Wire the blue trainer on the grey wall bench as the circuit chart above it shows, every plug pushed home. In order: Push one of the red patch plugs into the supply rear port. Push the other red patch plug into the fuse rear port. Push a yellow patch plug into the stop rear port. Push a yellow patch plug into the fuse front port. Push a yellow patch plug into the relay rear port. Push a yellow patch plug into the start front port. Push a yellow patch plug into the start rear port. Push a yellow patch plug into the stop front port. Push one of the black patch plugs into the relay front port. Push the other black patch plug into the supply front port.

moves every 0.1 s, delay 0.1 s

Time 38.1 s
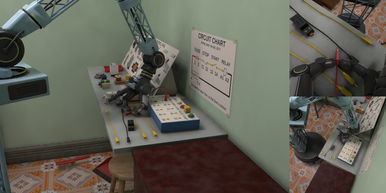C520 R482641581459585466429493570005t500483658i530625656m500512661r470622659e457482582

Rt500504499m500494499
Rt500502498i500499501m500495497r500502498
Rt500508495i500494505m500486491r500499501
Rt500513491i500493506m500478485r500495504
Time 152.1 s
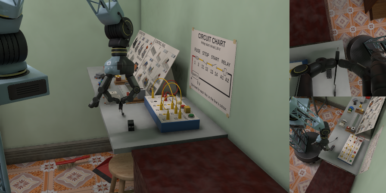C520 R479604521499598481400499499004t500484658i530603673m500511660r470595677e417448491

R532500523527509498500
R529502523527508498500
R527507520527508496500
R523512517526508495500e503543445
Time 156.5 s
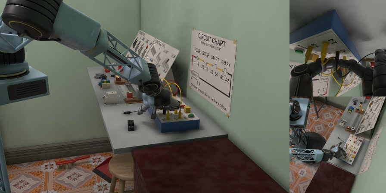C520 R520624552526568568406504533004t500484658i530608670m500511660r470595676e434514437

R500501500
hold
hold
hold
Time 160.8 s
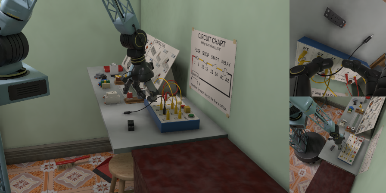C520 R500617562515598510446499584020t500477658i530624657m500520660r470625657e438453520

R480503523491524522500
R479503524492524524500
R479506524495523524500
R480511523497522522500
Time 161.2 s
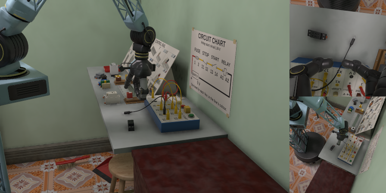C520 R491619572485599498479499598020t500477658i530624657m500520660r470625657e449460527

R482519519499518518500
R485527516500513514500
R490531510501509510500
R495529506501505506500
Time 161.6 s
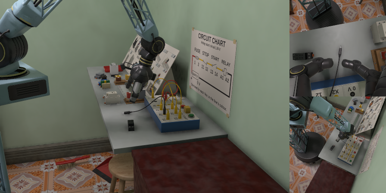C520 R483627579462592502504499600020t500477658i530624657m500520660r470625657e461473528

R497520503501502502500
R499512502501501500500
R499505500
hold
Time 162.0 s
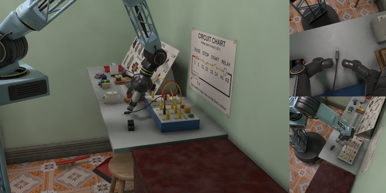C520 R482635581459591505507498600020t500477658i530624657m500520660r470625657e465478528

hold
hold
hold
R500502500
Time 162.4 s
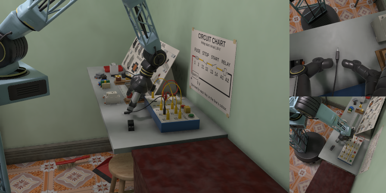C520 R482635581459591505507498600020t500477658i530624657m500520660r470625657e465478528

R500504501500501500500
R500505501500502500500
R500504500
R500504500500501499500
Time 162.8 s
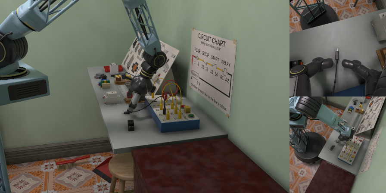C520 R482637581459591506509498600020t500477658i530624657m500520660r470625657e466479528

R500505500
R500506500
R500505500
R500504500
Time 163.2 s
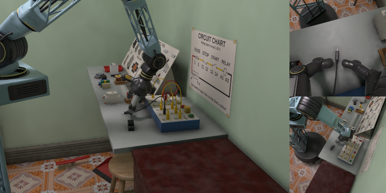C520 R482639581459591506510498600020t500477658i530624657m500520660r470625657e467480529

R500503500
R500503500
R500503500
hold
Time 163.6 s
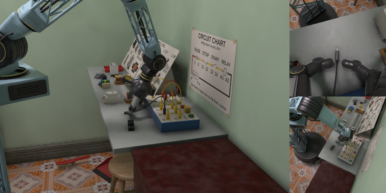C520 R482641581459591506510498600020t500477658i530624657m500520660r470625657e468481529

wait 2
Rt500503500m500497500
Rt500505500m500495500
Rm500495500
Rt500504500m500495500
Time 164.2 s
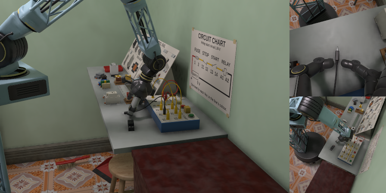C520 R482641581460591506510498600013t500480658i530624657m500516660r470625657e468481529

Rt500503500m500495500
Rt500503500m500495500
Rt500504500m500495500
Rt500504500m500495500
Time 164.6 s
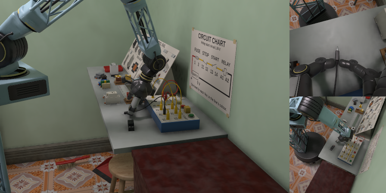C520 R482641581460591506510498600005t500483658i530624657m500511660r470625657e468481529

Rt500504500m500496500
Rt500503498i500498502m500493496r500498502
Rt500508494i500496504m500485490r500495504
Rt500513491i500493506m500478484r500493506
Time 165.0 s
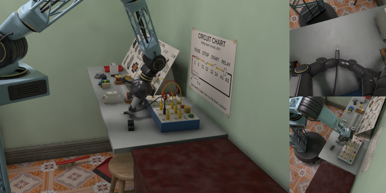C520 R482641581460591506510498600003t500484659i530623658m500510661r470623658e468481529

R500499500t500513491i500492506m500478484r500493506
R500496499t500515491i500492506m500476484r500492506
R500493499i500492506r500492506
R500490500i500492505r500492506
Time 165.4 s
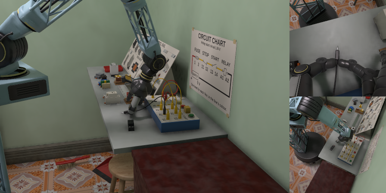C520 R482640581460591506510498600003t500484659i530615664m500510661r470617664e467480529

R500487501t500515490i500492505r500492505
R500484500i500492505r500492505
R500482500i500492505r500492505
R499484500i500492505r500492505
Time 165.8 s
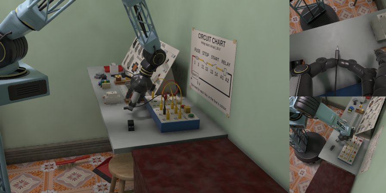C520 R482633581460591506510498600003t500484659i530604671m500510661r470606671e464475528

R500488501i500491504r500492504
R500494500
Ri500495502
Rr500496501
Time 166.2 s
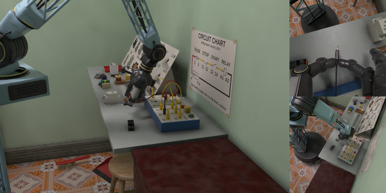C520 R482630581460591506510498600003t500484659i530595676m500510661r470598675e462473527

hold
R501499501500499499500
R504496502500496495500
R507491504499491489500
R510487505499487483500
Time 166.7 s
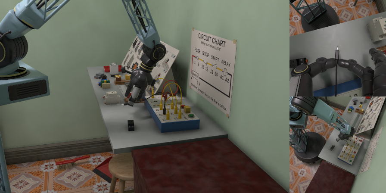C520 R484629581464593504505498600003t500484659i530595676m500510661r470595676e459470530

R513485507501484479500
R515483506503481476500
R515482505504479474500
R513484505506479473500
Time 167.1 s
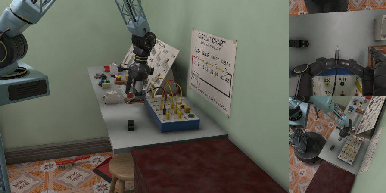C520 R491622583494600501479498598003t500484659i530595676m500510661r470595676e445457537

R511487504507481476500
R507491501506486483500
R504495500505491489500
R503498499505493491500
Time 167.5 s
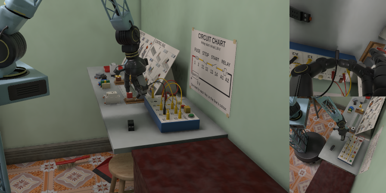C520 R495618585522597512456499590003t500484659i530595676m500510661r470595676e434449543

R502498499504493491500
R502498500505492491500
R504497500507490489500
R506497497509488486500e498501517
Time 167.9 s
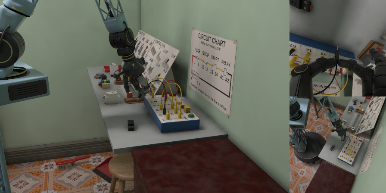C520 R497617585533592522446499584003t500484659i530595676m500510661r470595676e430448552

R507497496511486485500e510506500
R509498493513484484500e523512486
R510500493515483484500e532519479
R513501497515484485500e538525477
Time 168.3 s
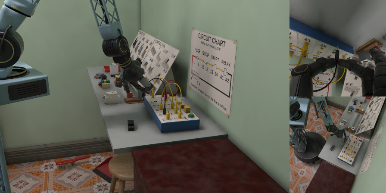C520 R500615584544578545428500570003t500484659i530595676m500510661r470595676e438452548

R515503502514486487500
R518504510511490491500
R520506516507494495500
R517506517
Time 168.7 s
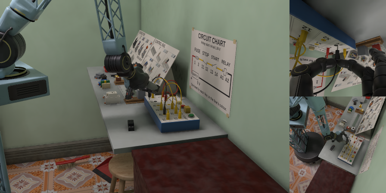C520 R507616587545561565417501556003t500484659i530595676m500510661r470595676e450462543

R513506513502499499500
R508505508
R503504503
hold
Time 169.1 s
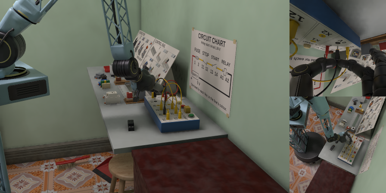C520 R512619592545559568416501555003t500484659i530595676m500510661r470595676e454465545

R500500500
hold
hold
hold
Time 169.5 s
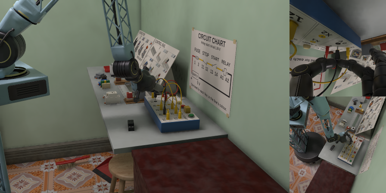C520 R512619592545559568416501555003t500484659i530595676m500510661r470595676e454465545

R500501501
R500503501499500501500
R500504501
R500504501
R500504500
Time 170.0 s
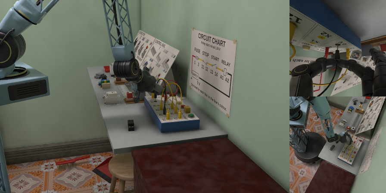C520 R512620592544559567416501555003t500484659i530595676m500510661r470595676e455466545

R500504500
R499504500
R499505500
R500506500
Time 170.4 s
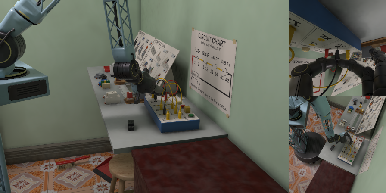C520 R512622592544559567416501555003t500484659i530595676m500510661r470595676e456467546

R500507500
R500507500
R499508500
R500509500
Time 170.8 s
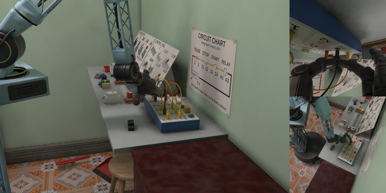C520 R512623592545559567416501555003t500484659i530595676m500510661r470595676e457469546

R500510501
R499509500
R500509500
R500509500499500501500
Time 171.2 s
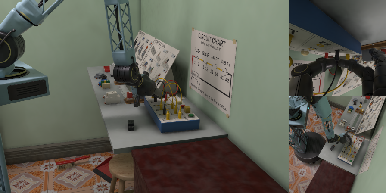C520 R512625592545559567416501555003t500484659i530595676m500510661r470595676e458470546

hold
R500500500500500500500
hold
R500501501
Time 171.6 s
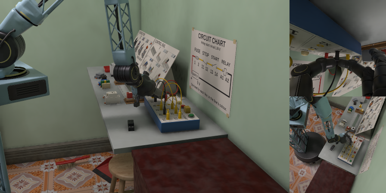C520 R512625592545560567416501555003t500484659i530595676m500510661r470595676e458470546

hold
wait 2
R500500500
hold
hold
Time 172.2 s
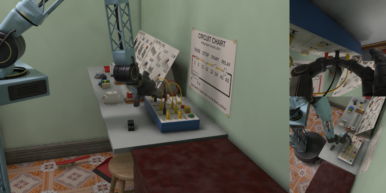C520 R512625592545559567416501555004t500483659i530595676m500510661r470595676e458470546

hold
Rt500510494m500484490
Rt500502499m500496498
R500501501t500499500m500501500
hold
R500501501500500501500t500498500
Rm500502500
Rt500495500i500502499m500505500r500502499
Rt500492500i500513493m500511499r500513494
Rt500488500i500520489m500511499r500517491
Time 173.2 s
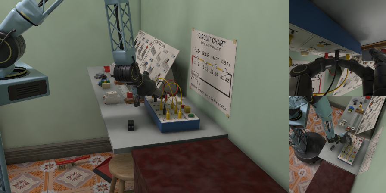C520 R512625592544560567416500555010t500481659i530595676m500513661r470596675e458470546

Rt500489500i500520488m500511499r500520488
Rt500490500i500517488m500510500r500517488
Rt500490501i500512491m500511500r500513491
Rt500489505m500511502r500509493
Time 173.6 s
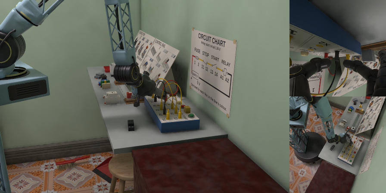C520 R512625592544560567416500555034t500469658i530618662m500526660r470618662e458470546

Rt500488511i500504496m500512508
Rt500489513i500501499m500508510
Rt500493508m500507509
Rt500498503
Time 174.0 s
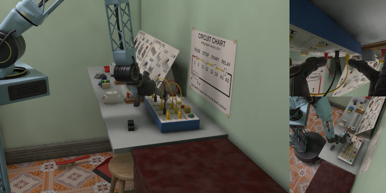C520 R512625592544560567416500555061t500456669i530624657m500540669r470624657e458470546

Rm500502502
Rt500501499
Rt500499500
Rt500501498
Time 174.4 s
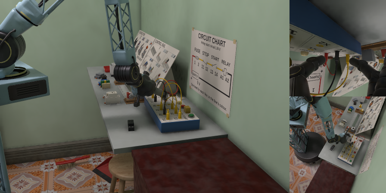C520 R512625592544560567416500555065t500454671i530624657m500542672r470624657e458470546

hold
hold
hold
R498499499
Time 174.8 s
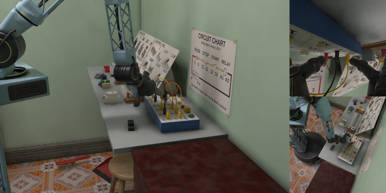C520 R512625592544560567416500555064t500455670i530624657m500542672r470624657e458470546

R494496496
R489493492499500500500
R482490489498500501500
R475486487496500502500
